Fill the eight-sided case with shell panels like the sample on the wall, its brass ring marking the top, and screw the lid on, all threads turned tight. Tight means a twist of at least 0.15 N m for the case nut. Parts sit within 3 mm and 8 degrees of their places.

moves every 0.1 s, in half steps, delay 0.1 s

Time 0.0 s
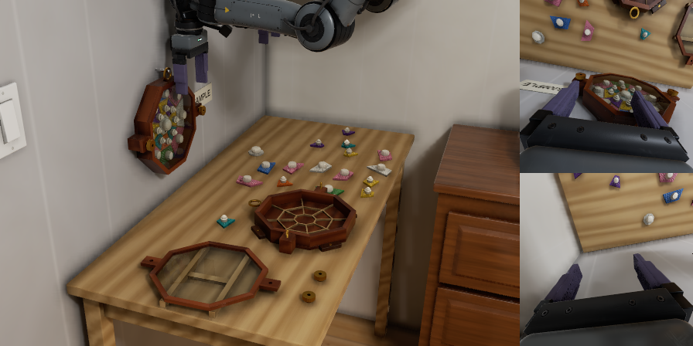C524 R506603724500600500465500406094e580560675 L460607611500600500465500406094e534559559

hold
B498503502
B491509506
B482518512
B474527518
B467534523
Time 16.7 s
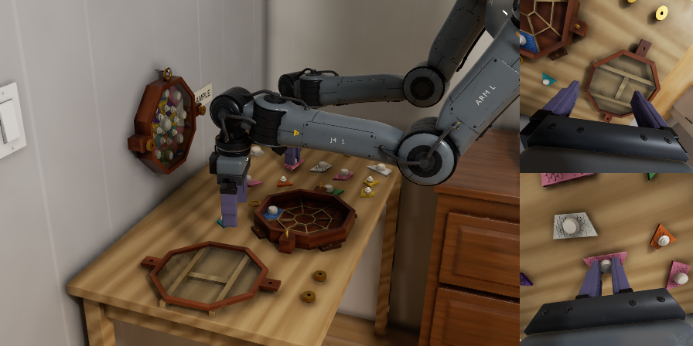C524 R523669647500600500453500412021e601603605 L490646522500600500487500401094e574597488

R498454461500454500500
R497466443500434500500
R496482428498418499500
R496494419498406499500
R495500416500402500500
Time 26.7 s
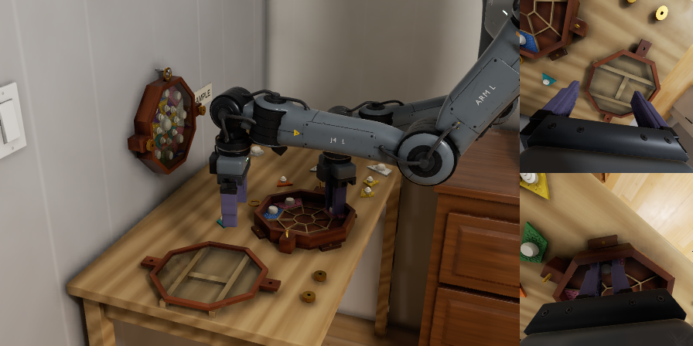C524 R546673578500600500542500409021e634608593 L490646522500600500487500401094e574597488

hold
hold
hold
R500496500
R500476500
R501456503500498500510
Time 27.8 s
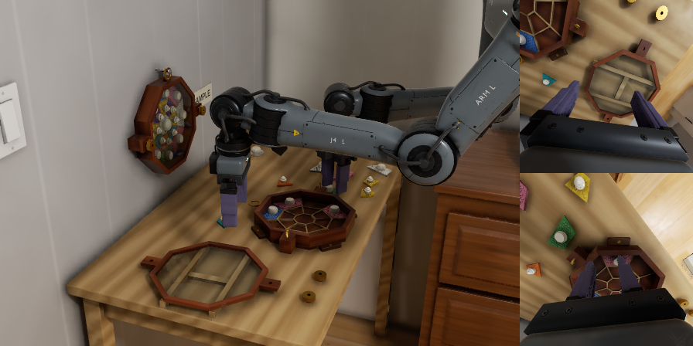C524 R546661589500600500567500425040e636608596 L490646522500600500487500401094e574597488

R497508594500432500500
R498514581500440500500
R497516561500456500500
R497516540500472500500
R500516522502484501500
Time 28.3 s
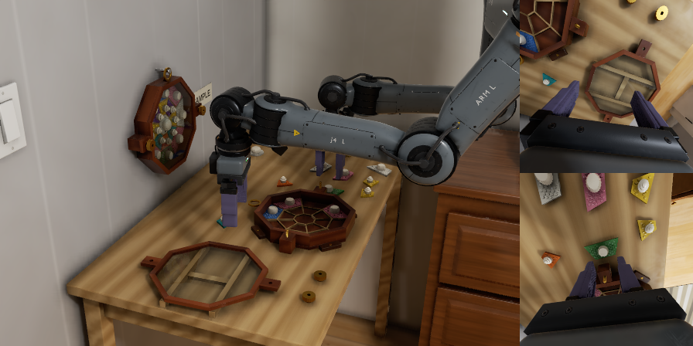C524 R545664609501600499594499465040e634608592 L490646522500600500487500401094e574597488

hold
hold
R497500501500500500500
hold
R500500500
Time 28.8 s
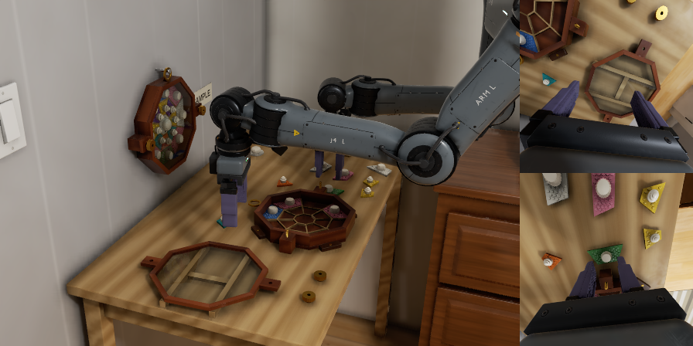C524 R545666610500600500595500468040e634608592 L490646522500600500487500401094e574597488

R501504498
R502520501500498500500
R502538505500496500500
R502542505
R500534500500500500460
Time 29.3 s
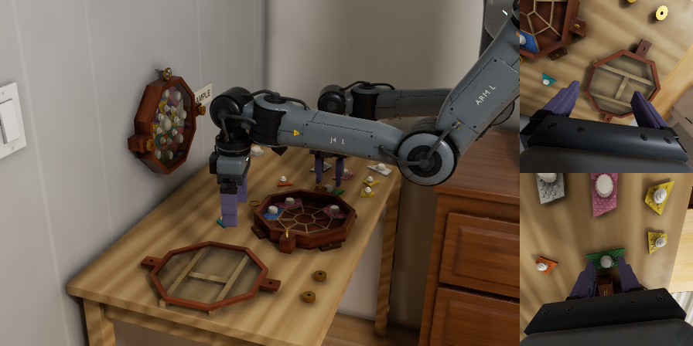C524 R545671610501600500595499470040e634608592 L490646522500600500487500401094e574597488

R500518500
R500506500
hold
hold
hold
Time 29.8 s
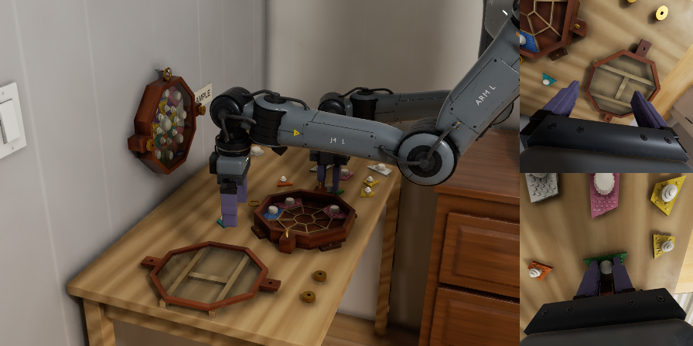C524 R545675610500600500595500470022e633608593 L490646522500600500487500401094e574597488

hold
hold
R500496500
R500478500
R500460500
R500448500
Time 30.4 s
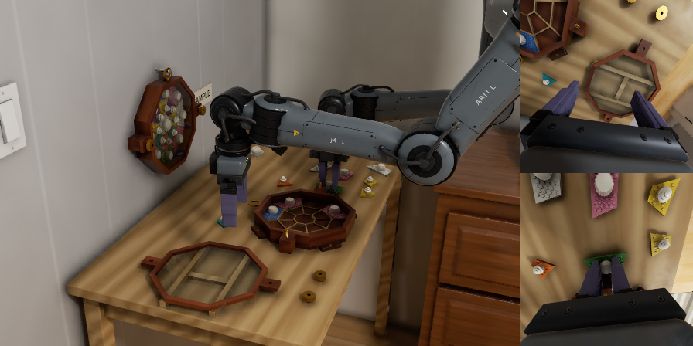C524 R545670610500600500595500470021e634608592 L490646522500600500487500401094e574597488

R499446497
R500454489500510500500
R501464477500524500500
R501480455500544500500
R502494436500560500500
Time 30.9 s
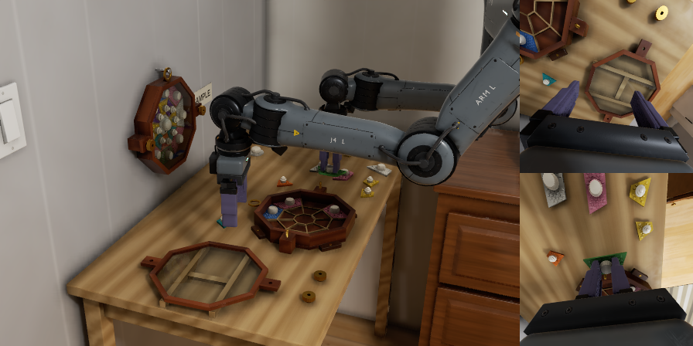C524 R545659606500600500590500457021e635608592 L490646522500600500487500401094e574597488

R501500421500576500500
R500502412500586500500
R499500405498592499500e483500528
R501500406498592499500
R501502410500586500500
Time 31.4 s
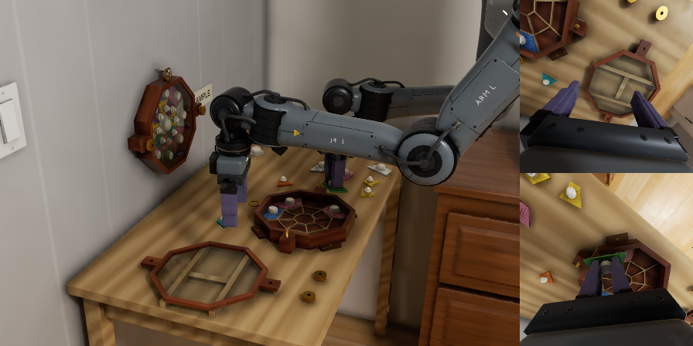C524 R546659580500600500524500403021e632608600 L490646522500600500487500401094e574597488

R502508419500580500500
R501516434498566499500
R501522449498550499500
R501524466499532502500
R500524483499518502500
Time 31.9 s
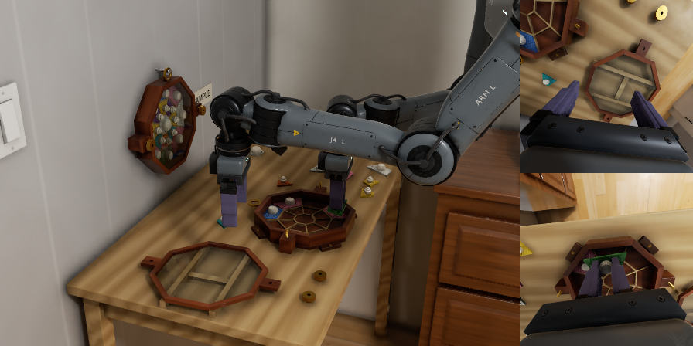C524 R546663564500600500471500404021e626608598 L490646522500600500487500401094e574597488

R500516494500508500500
hold
hold
hold
hold
hold
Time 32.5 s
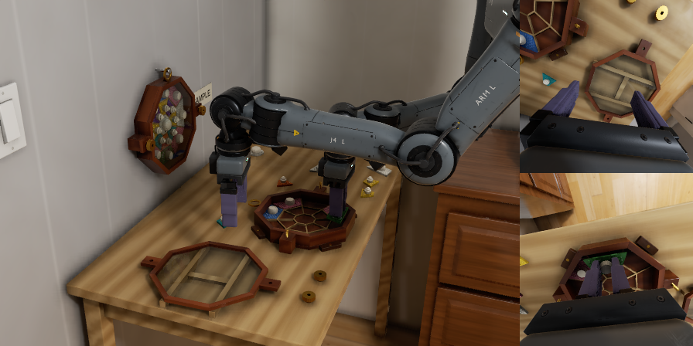C524 R546666562500600500466500406021e626608596 L490646522500600500487500401094e574597488

R503514497
R506526496
R508526497
R504520500
R502518501
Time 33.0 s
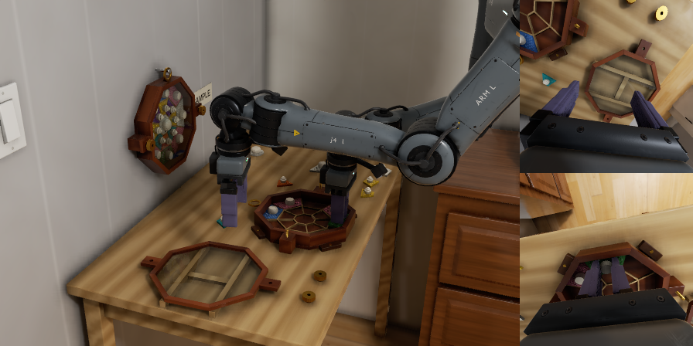C524 R547671562500600500466500406021e628609593 L490646522500600500487500401094e574597488

R501514498
R501506498
R500502500
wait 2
R500500500500500500510
R500500500500500500509
hold
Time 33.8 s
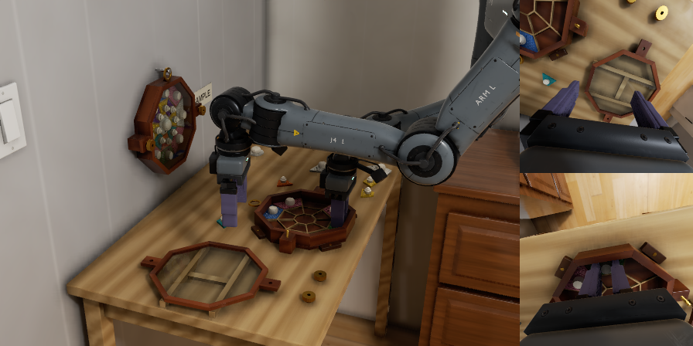C524 R547673562500600500466500406021e629609591 L490646522500600500487500401094e574597488

hold
hold
hold
R500488500
R500466500
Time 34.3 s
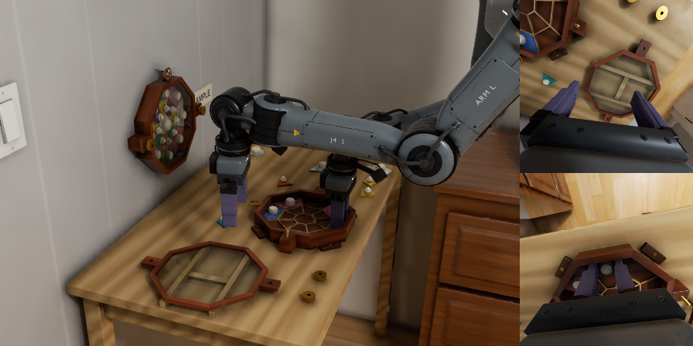C524 R547673562500600500466500406030e629609591 L490646522500600500487500401094e574597488

R501452509500500500510
R504452523
R506462543500502500500
R510478566500506500500
R514490589501508498500
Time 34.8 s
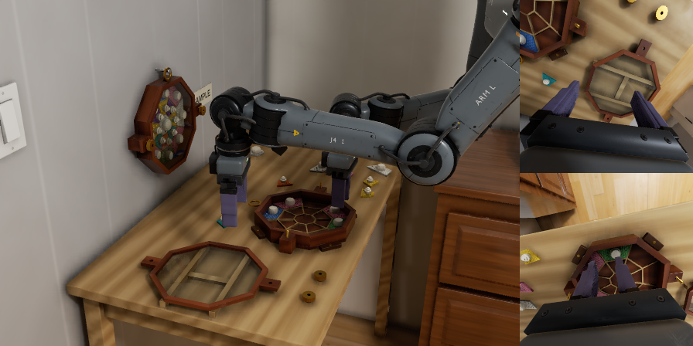C524 R548661569499600500464500407040e629608600 L490646522500600500487500401094e574597488

R516496607501508498500
R516498616500508500500
R518500617500508500500
R518502617500508500500
R518502617502508501500
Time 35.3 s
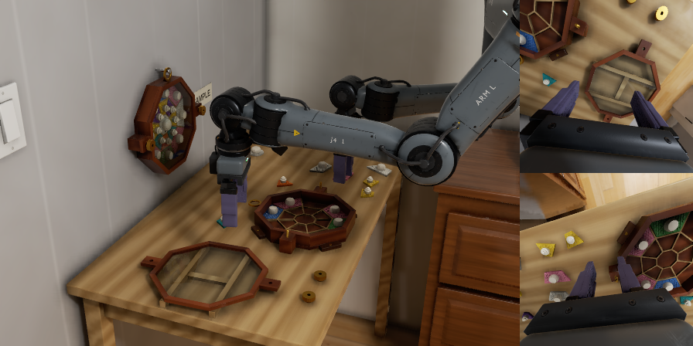C524 R553660600500600499457500410040e639608602 L490646522500600500487500401094e574597488

R517504614502508501500
R515508609501506498500
R513512593501506498500
R509514575502506501500
R507516552
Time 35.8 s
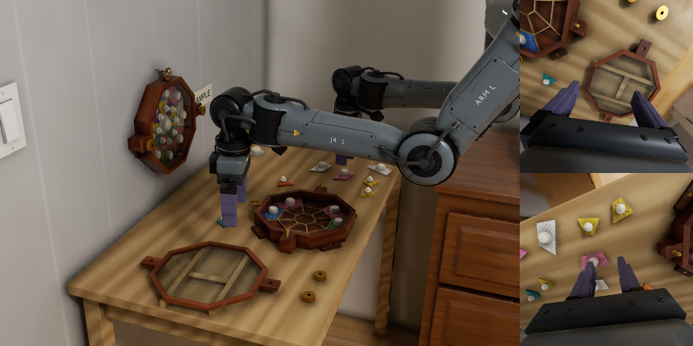C524 R557662629500600499451500413040e639608597 L490646522500600500487500401094e574597488

R503518529
R501514513
R500506504500502500500
hold
hold
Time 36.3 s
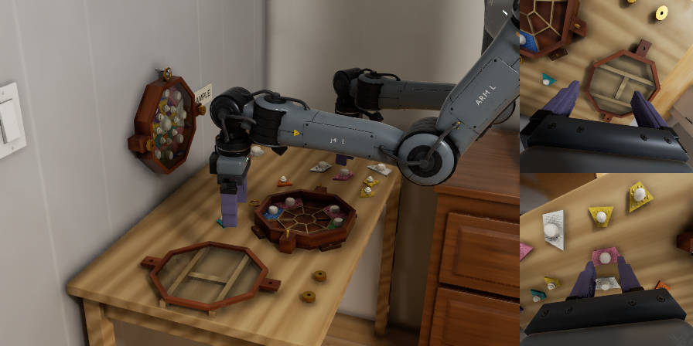C524 R558666635500600500450500414040e636608594 L490646522500600500487500401094e574597488

hold
R501520503500496500500
R500540504500494500500
R500544500
R501536498502498501460
R500520500
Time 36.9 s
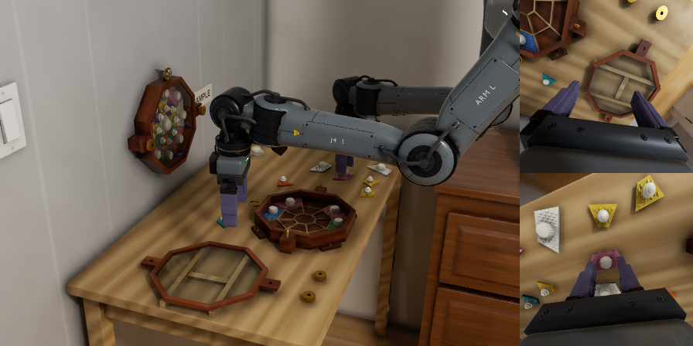C524 R558673636500600499452500412040e633608591 L490646522500600500487500401094e574597488

R502506501500500500500
hold
hold
hold
R500496500
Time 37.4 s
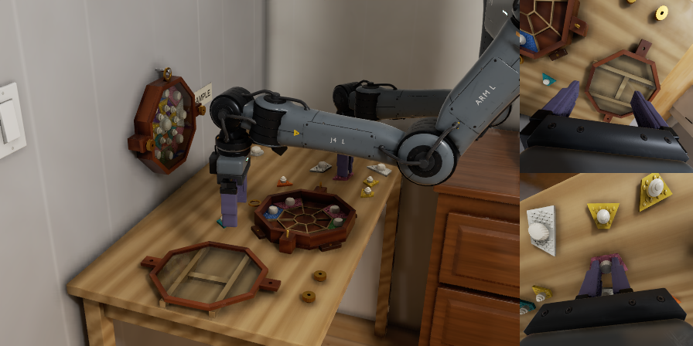C524 R558675636500600500452500412021e633608589 L490646522500600500487500401094e574597488

R499478502
R498458499500498500500
R496448488500488500500
R493446469500474500500
R485454445500454500500e521496530
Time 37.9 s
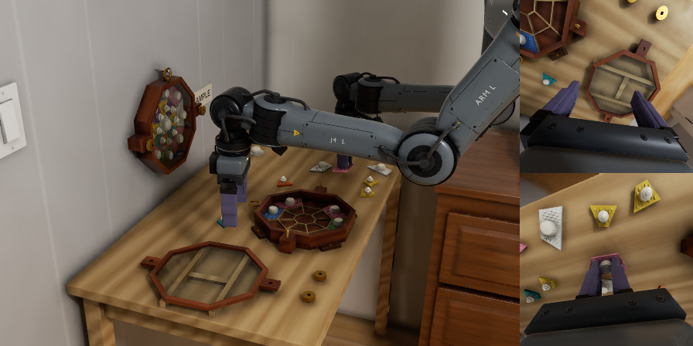C524 R558667634500600500456500410021e636608593 L490646522500600500487500401094e574597488

R479464423498436499500e515496521
R474480404498418499500
R471494389500406500500
R470500385500402500500
R468502386498402499500
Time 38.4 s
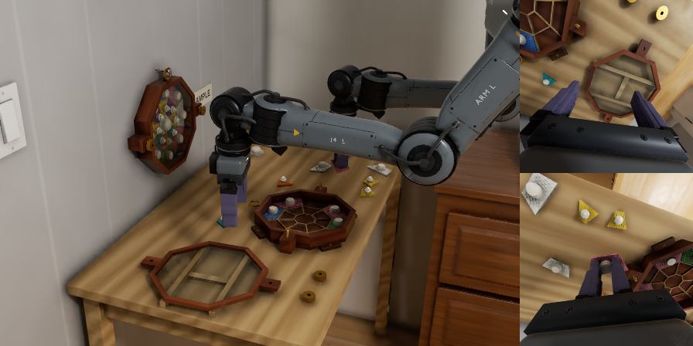C524 R551659608500600501531501405021e640608598 L490646522500600500487500401094e574597488

R466500385498402499500
R467500382497400501500
R470500385497402501500
R470500387497404501500
R468502391500406500500
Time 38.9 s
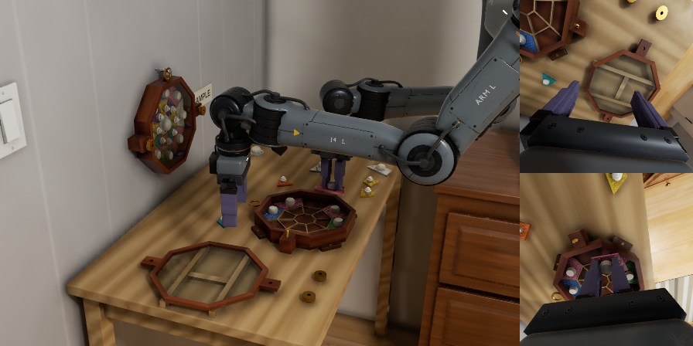C524 R543659576500600500596500470021e630608594 L490646522500600500487500401094e574597488

R471508398500414500500
R477514416497430501500
R484522438497448501500
R489526461498466499500
R493526480498482499500
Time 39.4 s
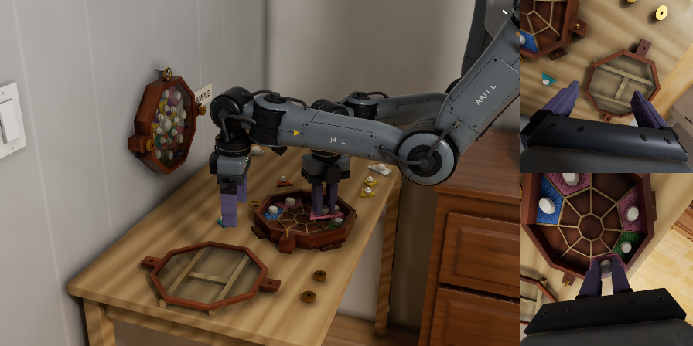C524 R537662554500600501594500534021e620608589 L490646522500600500487500401094e574597488

R497516492500492500500
hold
hold
hold
R501512498
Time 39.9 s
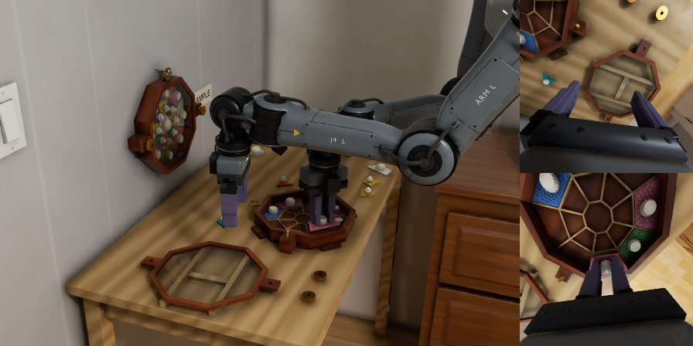C524 R536666552500600500590500543021e618607588 L490646522500600500487500401094e574597488

R501524496
R501526498
R501520498
R501516498
R500514500
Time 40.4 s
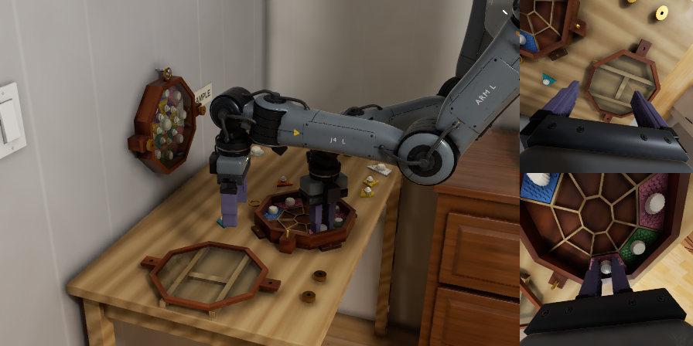C524 R536672551500600500591500542021e618607589 L490646522500600500487500401094e574597488

hold
hold
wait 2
R500500500500498500510
R500500500500498500509
hold
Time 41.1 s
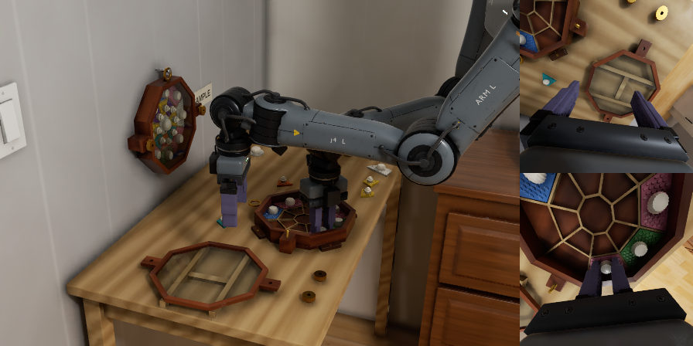C524 R537673551500600500590500543021e617607589 L490646522500600500487500401094e574597488

hold
hold
hold
R500488500
R500466500
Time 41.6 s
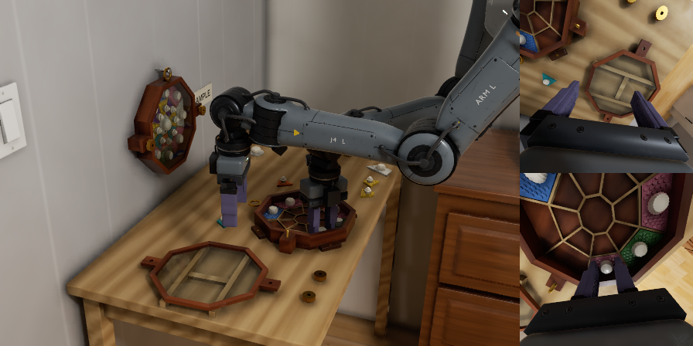C524 R537673551500600500590500543030e617607589 L490646522500600500487500401094e574597488

R503452508500504500504
R512452520500508500500
R525464540500514500500
R539478565500520500500
R552490585500528500500
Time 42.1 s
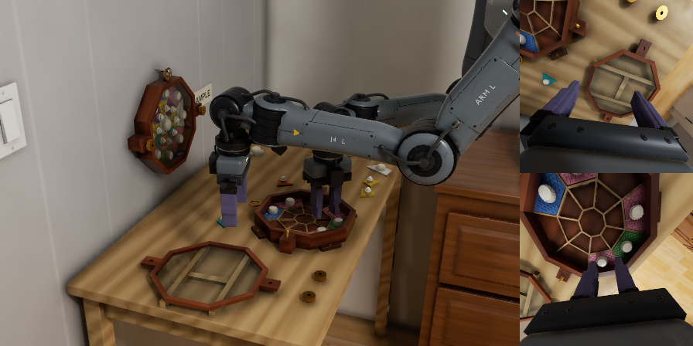C524 R539662556500600500593500537034e623608589 L490646522500600500487500401094e574597488

R563496602500534500500
R569500609501536498500
R568502611501538498500e585488508
R563504607500536500500e576486498
R560508603500534500500
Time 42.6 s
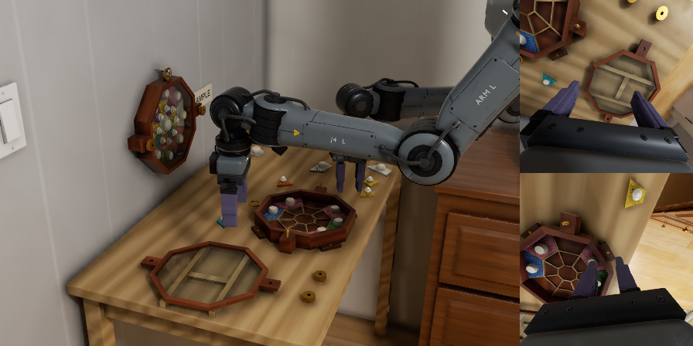C524 R556661584500600500600500506034e646607593 L490646522500600500487500401094e574597488

R553512588500530500500
R541514570502524501500
R528516548503516499500
R517518528501510498500
R507514514
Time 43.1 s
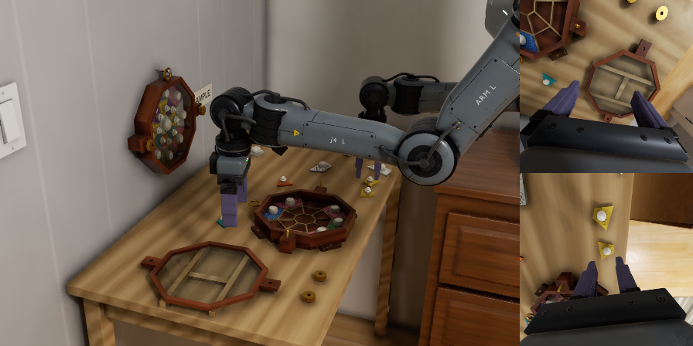C524 R569664606500600500598500481034e658603586 L490646522500600500487500401094e574597488

hold
R500502500
hold
hold
R498520499
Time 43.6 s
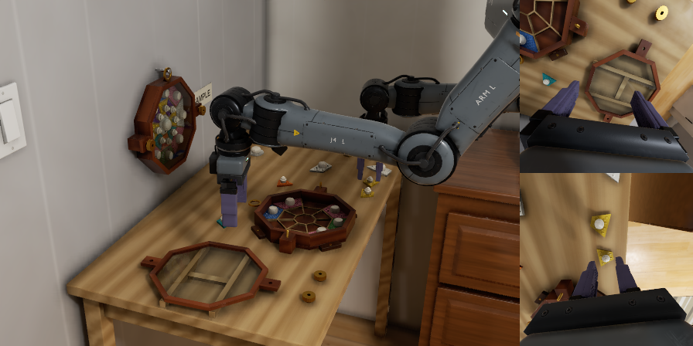C524 R571666608500600500598499479034e658603585 L490646522500600500487500401094e574597488

R498540499
R498542499
R500536500501498503466
R500520500
R502506501500500500500
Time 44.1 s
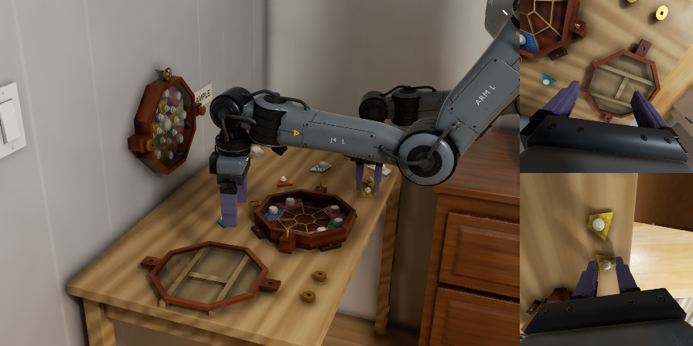C524 R570674608500600500598500479034e657604587 L490646522500600500487500401094e574597488

R500500500
hold
hold
R500496500
R500478500
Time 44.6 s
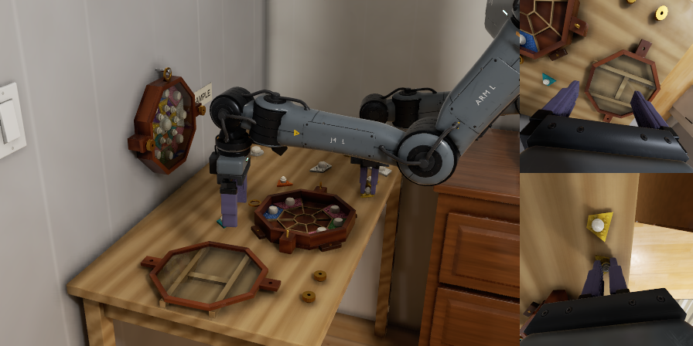C524 R570675607500600500598500479015e657604587 L490646522500600500487500401094e574597488

R498460499
R488448493
R472446483500502500500
R451452467500504500500
R430464453500506500500
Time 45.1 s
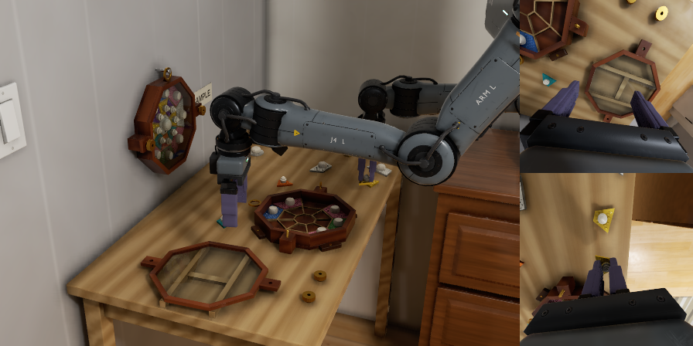C524 R567664606500600500598500479015e656604587 L490646522500600500487500401094e574597488

R411480441499508497500
R401494435498508499500
R396498431500508500500
R398500432500508500500
R403502436499506502500
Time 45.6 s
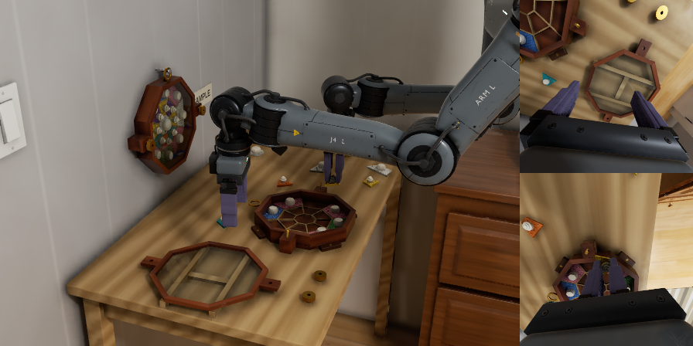C524 R543659589501600500596499472015e633608593 L490646522500600500487500401094e574597488

R411506441499506502500
R427514450499506502500
R444522463499504502500
R467526476
R484526487500502500500
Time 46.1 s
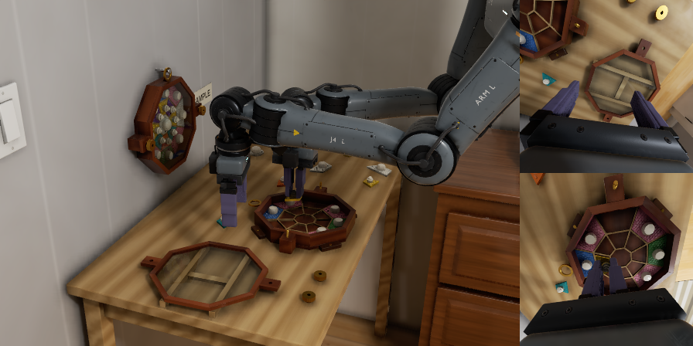C524 R520662574500600500594500467015e610606590 L490646522500600500487500401094e574597488

R493518495
hold
hold
hold
hold
hold
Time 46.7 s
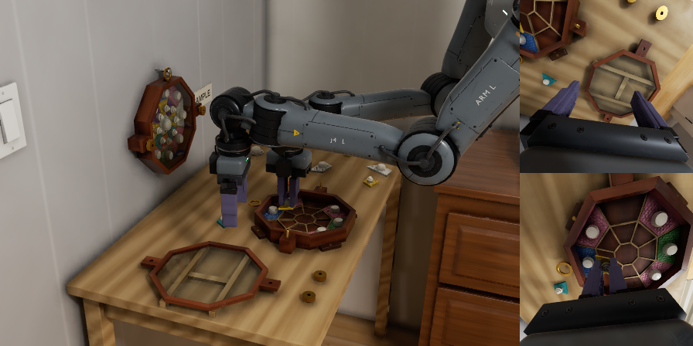C524 R518666573500600500594500466015e607605589 L490646522500600500487500401094e574597488

hold
R499500502
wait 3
R499512502504500517500
R499524502510502530500
R506526502507502520500
R503520499
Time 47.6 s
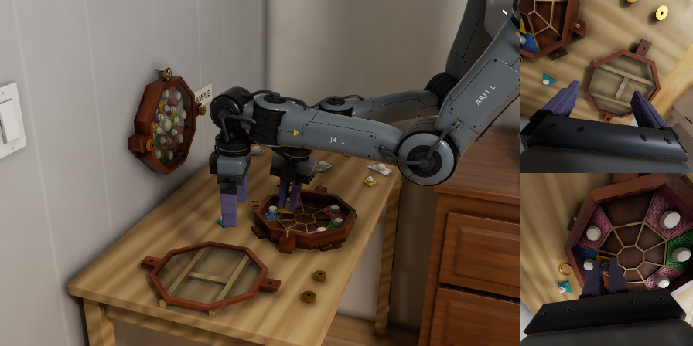C524 R518670573487599505593514465015e612607595 L490646522500600500487500401094e574597488

R499512497
R503508497498500495500
R504508501494500483500
R499508502491500475500
R498506499494500483500
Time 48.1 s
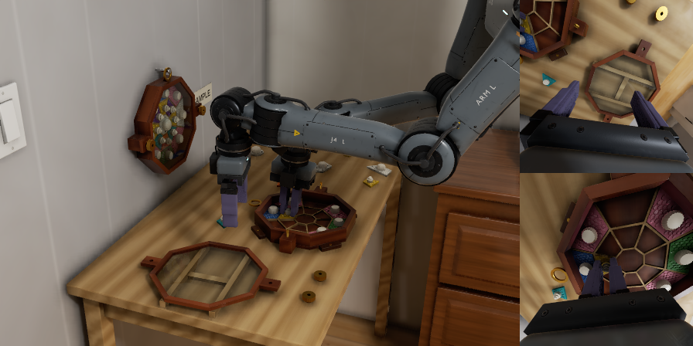C524 R519673573495600502594505465015e610606592 L490646522500600500487500401094e574597488

hold
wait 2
R500500500500500500510
R500500500500500500509
hold
hold
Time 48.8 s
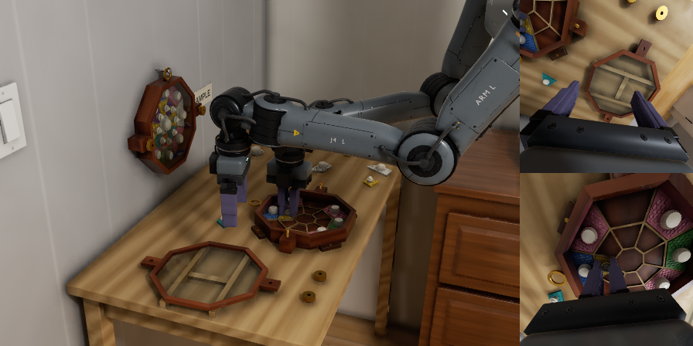C524 R518673573500600500594500465015e607605589 L490646522500600500487500401094e574597488

hold
hold
R500496500
R500476500
R501456503500500500510
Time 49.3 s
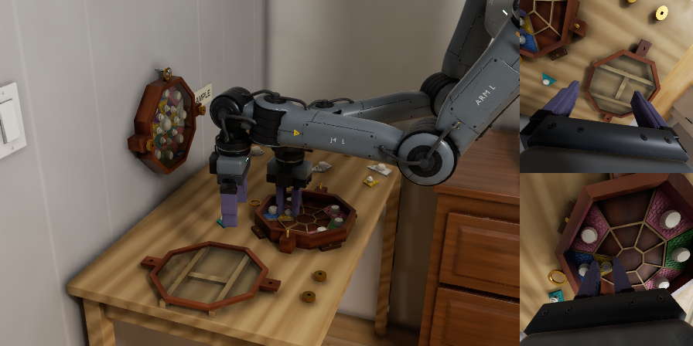C524 R518672573500600500594500465024e607605589 L490646522500600500487500401094e574597488

R502452516
R506458533500502500500
R513470559500506500500
R519482583501510498500
R523492604501510498500
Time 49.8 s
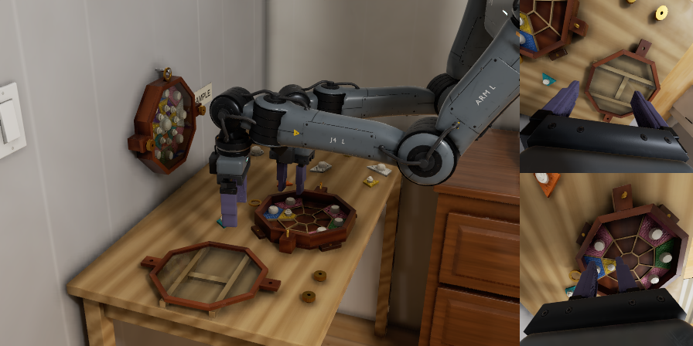C524 R521661586500600500592500461034e612607592 L490646522500600500487500401094e574597488

R527500616500510500500
R529502623500512500500
R527500622500512500500
R525500622500512500500
R527500622500512500500
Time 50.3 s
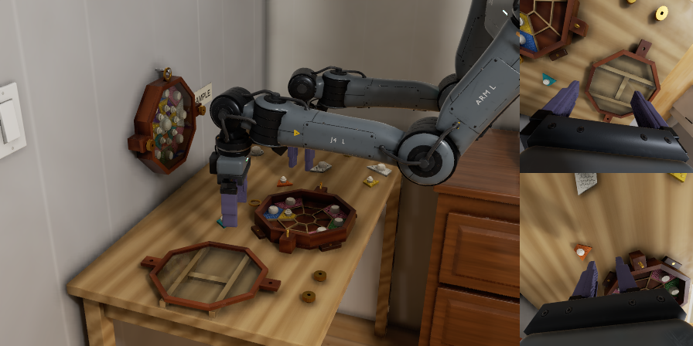C524 R528660616500600499588500452034e616607595 L490646522500600500487500401094e574597488

R527500622503512499500
R527500622503512499500
R527500622500512500500
R527500622500512500500
R527498622502512501500
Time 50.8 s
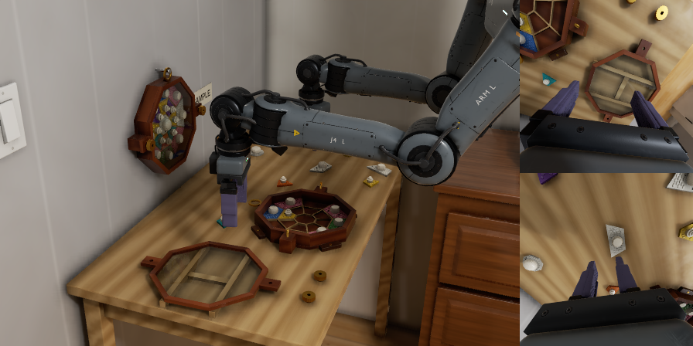C524 R536661654500600499581499441034e611606604 L490646522500600500487500401094e574597488

R527498622502512501500
R527504616501512498500
R524510607501510498500
R519512587502508501500
R515514566502508501500
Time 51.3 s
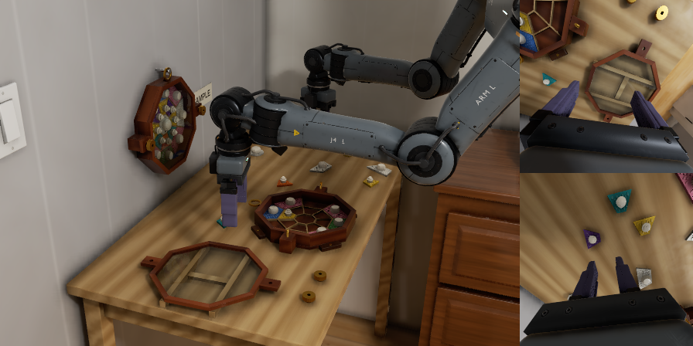C524 R542662682500600499575499434034e606602617 L490646522500600500487500401094e574597488

R510516540
R505516521502502501500
R502510507
R501502503
hold
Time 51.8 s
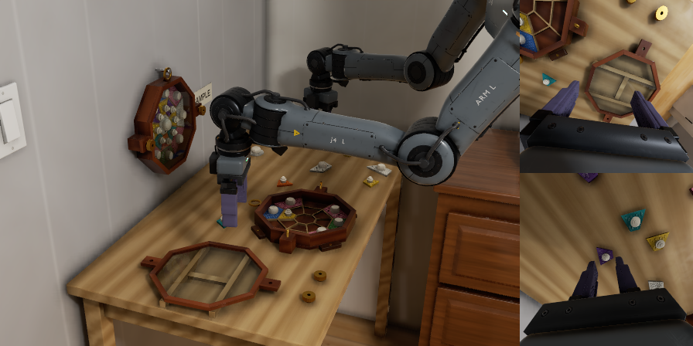C524 R544666690500600500573500431034e604599624 L490646522500600500487500401094e574597488

R500500500
R500504500
R500522500e494498500
R501538503e490496503
R499542502
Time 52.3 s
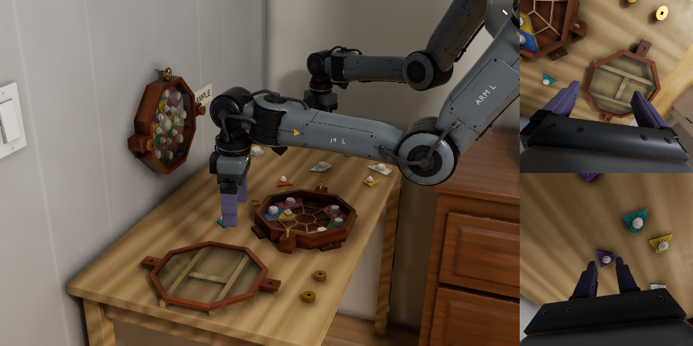C524 R544669691500600500573500431034e604598624 L490646522500600500487500401094e574597488

R499534502500498500466
R500520500
hold
hold
hold
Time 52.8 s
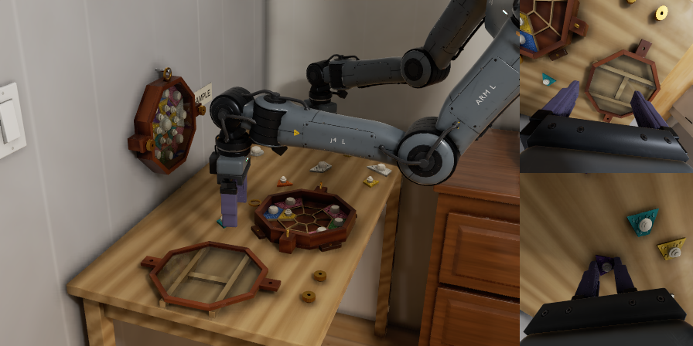C524 R544675691500600500573500432022e603597626 L490646522500600500487500401094e574597488

hold
R500496500
R500478500
R501460498
R499448487500502500500
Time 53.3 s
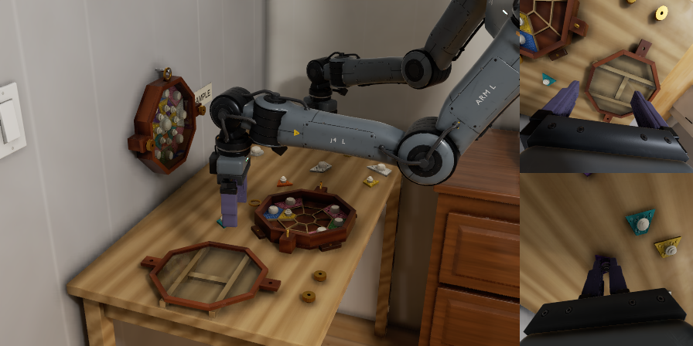C524 R544671691500600500573500432015e603598625 L490646522500600500487500401094e574597488

R495446470500504500500
R488454444500506500500
R484466421498508499500
R482482398498510499500
R479496386500510500500
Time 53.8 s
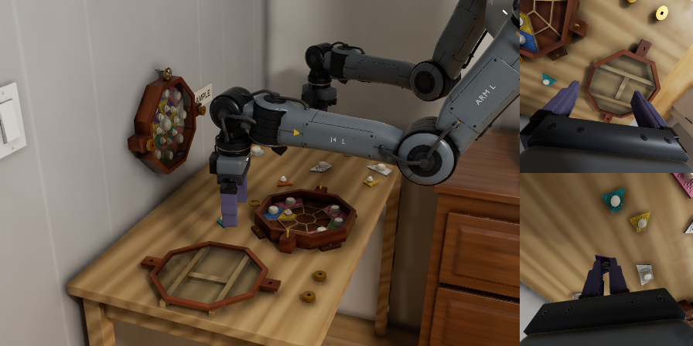C524 R542659676499600500569500428015e607602616 L490646522500600500487500401094e574597488

R478502382500510500500
R478500382498512499500
R477500383498512499500
R478502382498512499500
R478502382498512499500
